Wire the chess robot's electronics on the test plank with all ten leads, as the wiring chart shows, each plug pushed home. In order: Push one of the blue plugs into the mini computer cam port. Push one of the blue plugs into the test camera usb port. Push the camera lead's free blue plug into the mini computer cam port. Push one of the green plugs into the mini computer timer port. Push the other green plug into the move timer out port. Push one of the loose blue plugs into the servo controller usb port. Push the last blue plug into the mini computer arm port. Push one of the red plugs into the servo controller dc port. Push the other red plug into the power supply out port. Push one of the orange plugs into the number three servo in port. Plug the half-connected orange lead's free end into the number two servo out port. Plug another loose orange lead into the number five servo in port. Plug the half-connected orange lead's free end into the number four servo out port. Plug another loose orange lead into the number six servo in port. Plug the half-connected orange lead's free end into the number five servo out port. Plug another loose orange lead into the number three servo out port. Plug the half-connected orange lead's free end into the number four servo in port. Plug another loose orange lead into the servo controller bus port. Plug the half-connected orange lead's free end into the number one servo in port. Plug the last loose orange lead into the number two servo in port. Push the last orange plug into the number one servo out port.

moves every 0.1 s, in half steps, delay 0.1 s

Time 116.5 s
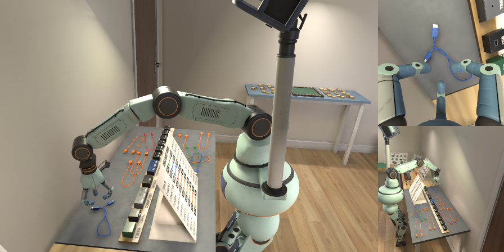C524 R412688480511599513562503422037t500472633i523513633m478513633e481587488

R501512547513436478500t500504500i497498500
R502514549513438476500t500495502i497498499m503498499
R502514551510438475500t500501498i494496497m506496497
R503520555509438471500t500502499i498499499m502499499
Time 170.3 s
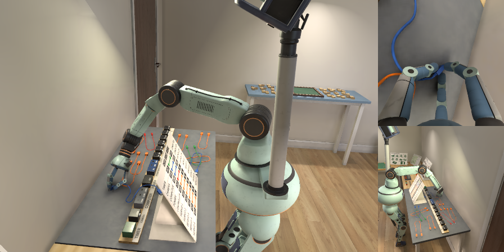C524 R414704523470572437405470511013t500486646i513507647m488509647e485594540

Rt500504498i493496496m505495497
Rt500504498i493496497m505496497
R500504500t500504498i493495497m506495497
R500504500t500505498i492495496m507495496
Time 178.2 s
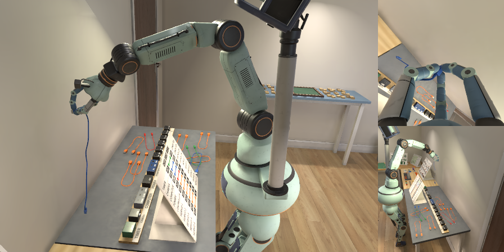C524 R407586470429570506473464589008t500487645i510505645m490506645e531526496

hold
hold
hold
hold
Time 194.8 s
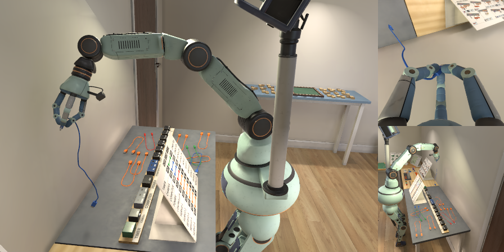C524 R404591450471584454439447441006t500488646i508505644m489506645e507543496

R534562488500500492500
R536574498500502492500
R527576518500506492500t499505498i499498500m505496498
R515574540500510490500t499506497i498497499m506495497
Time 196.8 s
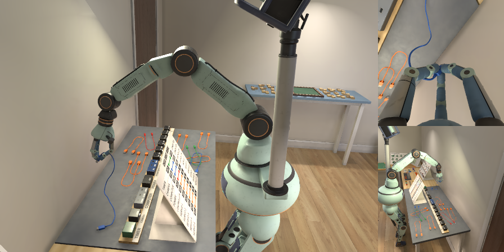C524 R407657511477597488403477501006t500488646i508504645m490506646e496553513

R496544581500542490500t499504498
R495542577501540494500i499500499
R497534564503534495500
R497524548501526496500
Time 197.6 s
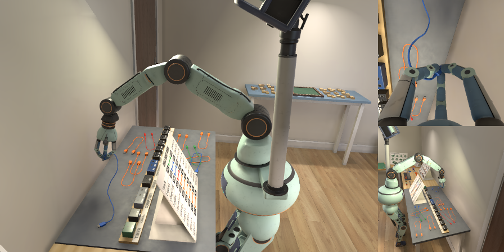C524 R406667531481598496408484535006t500488646i508504644m490506645e491562520

hold
hold
hold
hold
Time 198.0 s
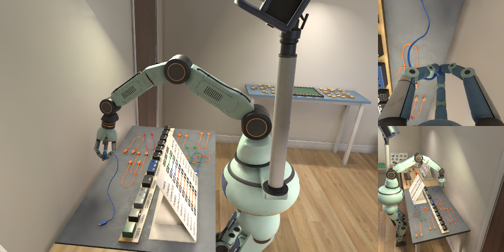C524 R406667531481598496408484535006t500488646i508504644m490506645e491562520

hold
hold
hold
hold
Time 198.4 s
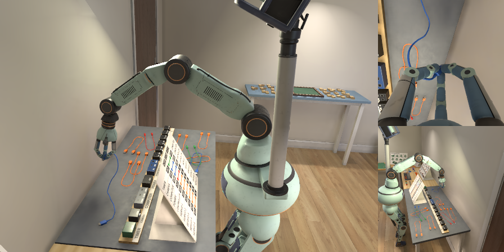C524 R406667531481598496408484535006t500488646i508504644m490506645e491562520

R502502500500502500500
R508504498497516495500
R514504497496534491500
R520506497497548486500
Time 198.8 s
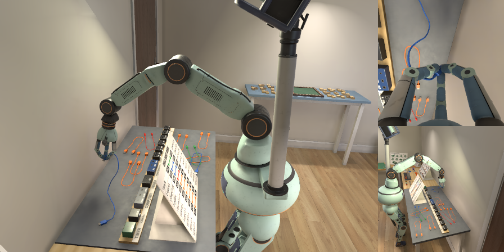C524 R408668531484599496412488546006t500488646i508504644m490506645e491562520

R524508496496558484500
R524510496498562484500t499505497i499499500m506495497
R525512494498562484500t499506497i498498499m506494496
R527512492498562484500t499507497i497498499m507493496
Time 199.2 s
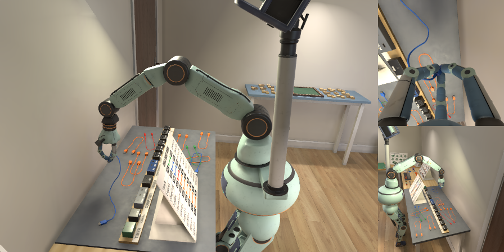C524 R414670530495600499440498580006t500488645i508504645m490506646e490563519

R530512489496562484500t499507497m507493495
R533512484491562486500t499507497
R536514479487562487500
R538514477485562487500
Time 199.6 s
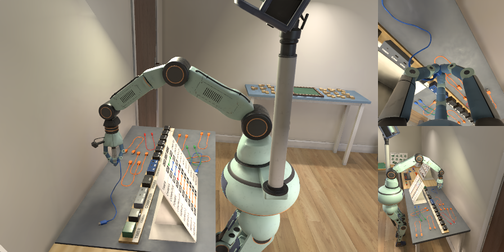C524 R421673526504600492484508598005t500488646i508504645m490506645e490564519

R537516475484560485500
R537516473485558481500
R539516472487560478500t499504498i500501500m504495497
R537514473489558478500t499504498
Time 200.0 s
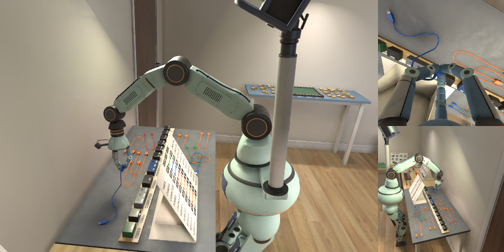C524 R429676520510597478530518594005t500488646i508504645m490506645e491563521

R539512472489558478500t499504498
R544512469484558485500t499504498i500499500
R551512463478558493500
R556512460475558498500
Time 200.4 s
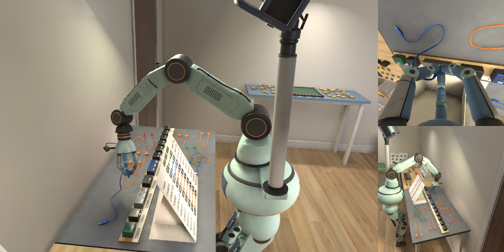C524 R439679512508592462569522569006t500488646i508504645m490506645e493560523

R558514458471556499500t499506497i498499499m506494496
R554520459471552499500t499506497i497499499m507493496
R547530464474544496500i496498498
R528538481485526497500t499507497
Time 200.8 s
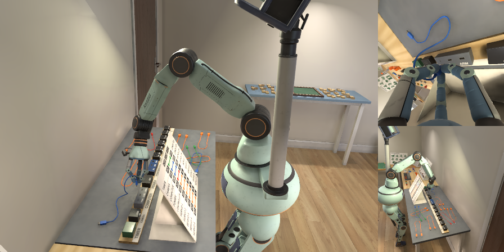C524 R450684503491582444589531532005t500488646i508504645m490506646e496557526

R511540493494508499500t499504498i501500500m504495497
R503526497t499504498
R500508500t499504498
hold
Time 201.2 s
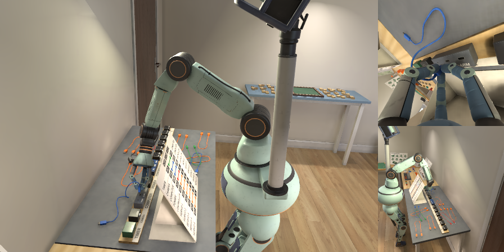C524 R451689502489581442591532528006t500488646i509504645m490506646e494561527

hold
R500508502508498498500
R501516504515496494500
R500512502511498495500
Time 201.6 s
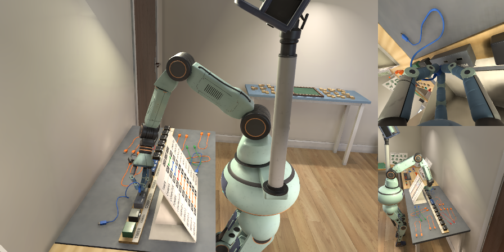C524 R451691503492584446591529531006t500488646i509504645m490506646e493561526

R500506500506500499500
hold
hold
R500502498
R501504496
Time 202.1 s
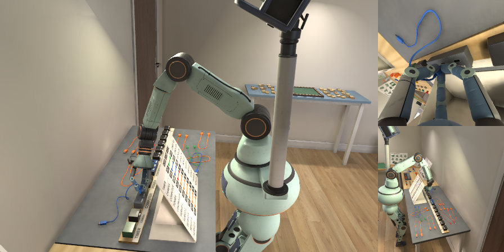C524 R451692503492585449591527532006t500488646i509504645m490506646e493561525

R501506498
hold
R500504500i499501500m504494497
Rt499505497i498500499m505494496
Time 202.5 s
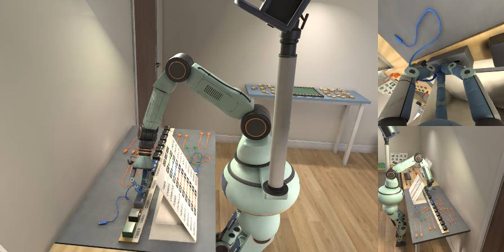C524 R451692502492585449591527531006t500488646i509504645m490506645e493561525

Rt499506497i497500499m506493496
Rt499507497i496499499m507493496
Rt499508496i494497497m509492494
Rt499513493i488493492m515488489
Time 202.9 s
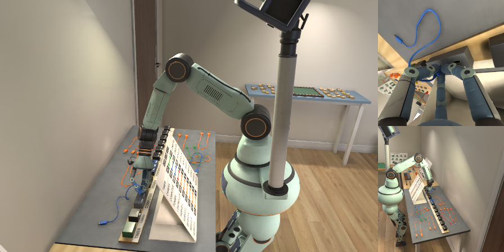C524 R451693502492585449591527531005t500488645i507504645m490506645e493561525

R500504498t499515492i485492490m517486487
R500504498t499515492
R500506498t499515492m517487487
R500508498t499514492
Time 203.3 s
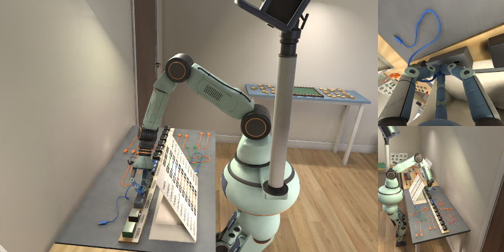C524 R451693503492585449591527531004t500489645i506504644m490506645e492562525

R501508496t499514492i487492491
R501508496
R501510496
hold
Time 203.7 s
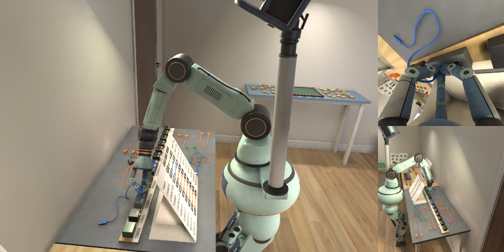C524 R451693503492585449591528531003t500489645i506504644m491506645e492562525

hold
R499508494505498497500t499516491i485491490m519486486
R498508492511498495500t499518490i483490488m521485484
R498508492512500497500t499518489m521484483
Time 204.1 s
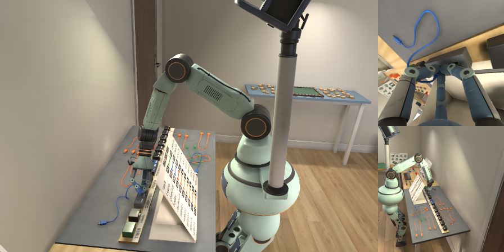C524 R451694503493587451591526533003t500489645i506503644m491506645e492561524

R499508494510500498500t499518489i483490487
R499510494t499518489
R501512494t499518489m522484483
R501512496t499518490i484489488
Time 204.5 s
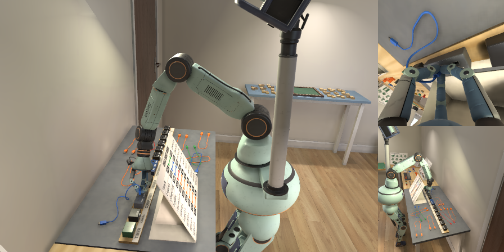C524 R451694502494589455591523534003t500490644i506504644m491506645e492561522

Rt499518490
Rt499517490
Rt499518490
R501510494502500500500t498520488i482488486m524483481
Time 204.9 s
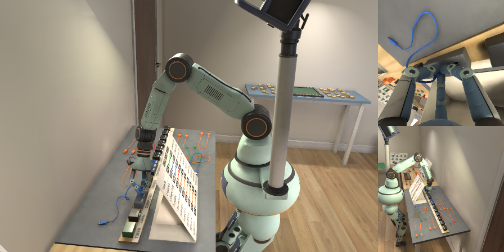C524 R451694503494589455591523534003t500489645i506503644m491506644e492561522

R501512496504500499500t498521486i480488484m525482478
R499512496t498522486i480487484m526482478
R499514496t498521486
Rt498521487
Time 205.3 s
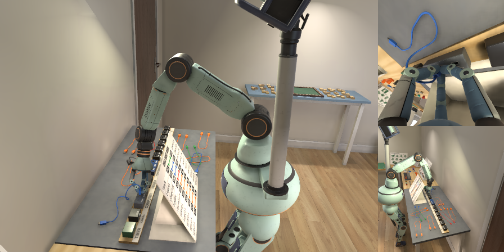C524 R451694503494590457591522534002t500490644i505503643m491506644e492561522

R501514496502500500500t498521487
Rt498521487
Rt498521487
Rt498521487
Rt499516491i485490489m520485485
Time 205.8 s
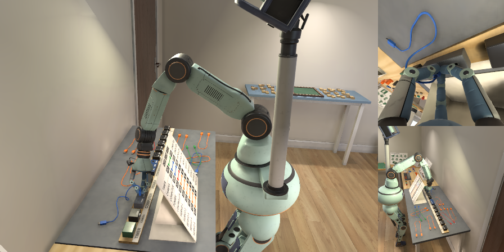C524 R451695503494590457591522534002t500490644i505503643m491506644e492561521

R499506496t500506497i495497497m508495496
R500504498t500499500i501501500m499500500
R500502498t500497500i503502500m498501500
R500498500t500495500i504503500m496502500
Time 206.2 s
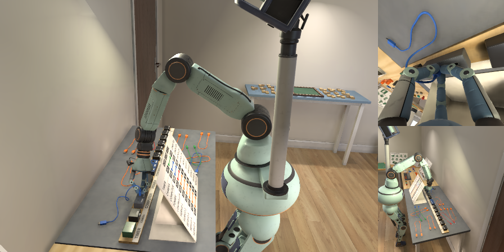C524 R451695502494590457591522534006t500487645i507504644m489507645e492561521

R501484504t500490501i512507502m491504501
R500464510t500490501m490505501
R502440516t500494501i509505502m494503501
R503428520
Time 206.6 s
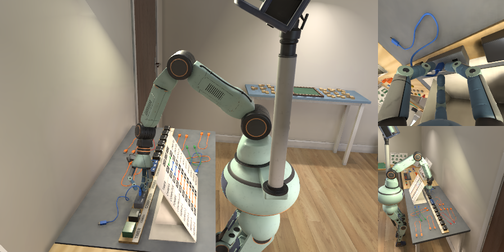C524 R451687504494590457591522534028t500477646i517510646m481511646e496555522

R501450514i502501501
R501484504500500498500
R500500500
hold
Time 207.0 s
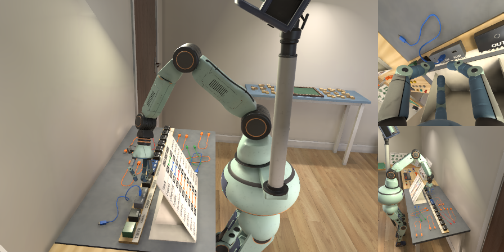C524 R452681506495590458591522534030t500477646i519511646m480511646e500551522

R500498500
R496476493501492506500t500503499i495497498m504498499
R490458484501484512500t500499500i500499500m499500500
R480474468504468524500t500503499i495497498m504497498
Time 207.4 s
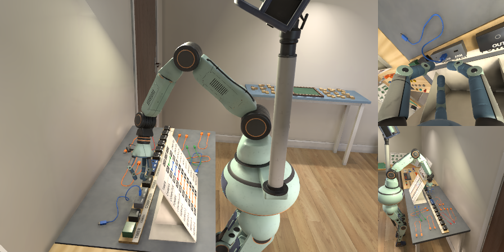C524 R451676505493590458588525540026t500478646i517510646m482511646e502548521

R471504453506452534500t500499501i502501501m499501501
R468516450509446537500t500500501
R471516453511446538500
R476516458511444540500
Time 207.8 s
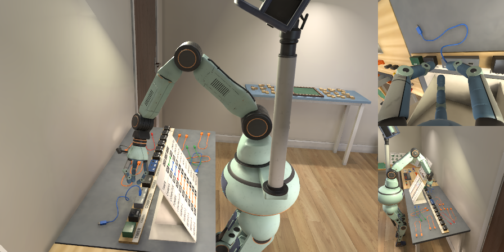C524 R444678494485590459558541570028t500478647i519510646m481511646e500549515

R479516462513444538500
R477514462515446538500
R477514462515448540500
R479514464517446539500
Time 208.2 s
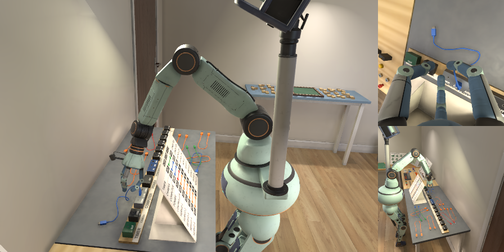C524 R439681486475589461512542590028t500478647i519511647m481511647e498551509

R479514464521446536500
R477514464521448536500
R477514464521448536500
R479514464522450534500
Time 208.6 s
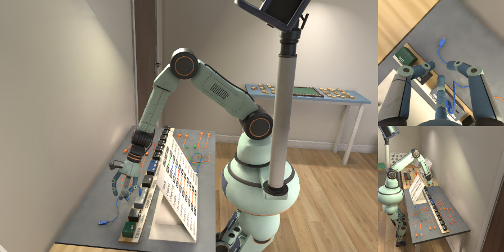C524 R434684478466587464466525591028t500478647i519511647m481511647e496554504

R477514464524452531500
R477514462526452531500
R476516458526452531500
R474522457526454531500
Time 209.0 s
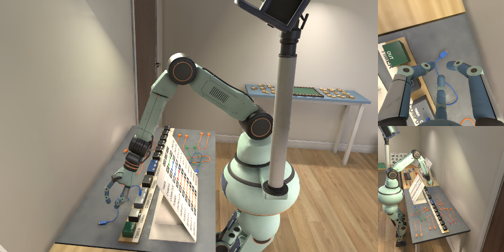C524 R428687470458584466434497575028t500478647i519511647m481511647e494558497

R474530457525458529500
R483540473517472519500
R491546490509484510500
R498532499
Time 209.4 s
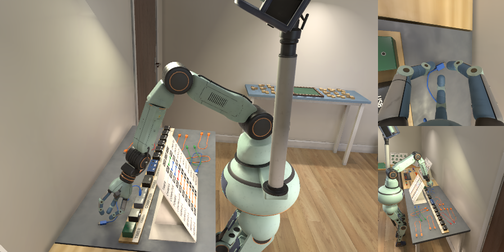C524 R424695464453582468421477557028t500478647i519511647m481511647e490566492

R500512498
hold
hold
R483508506
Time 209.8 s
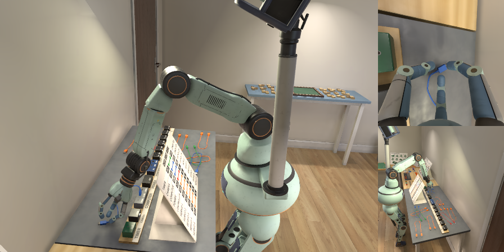C524 R424697463452582468421476556028t500478647i519511647m481511647e489567492

R465516510500502500500
R471522509
R484524504
R497524503
